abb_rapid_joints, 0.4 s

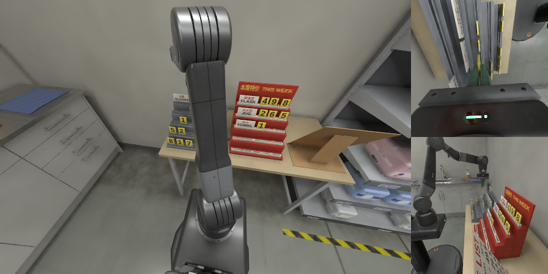R joints -27 31 69 0 80 117, 556 185 298, 0 1 -100, -100 -1 0, 4. Torso joints 460. Base. Camera -90 15 702, 67 12 -73, 18 -98 0
MoveAbsJ [-27.4,30.9,69.2,0.4,79.9,116.9], vmax, fine, tool0;
g_MoveTo 3.7;
Set_torso [460.1];
Set_base [0.0,0.0,0.0];

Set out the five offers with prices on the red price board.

MoveAbsJ [-17.0,27.5,72.3,0.1,80.4,106.7], vmax, fine, tool0;
g_MoveTo 0.0;
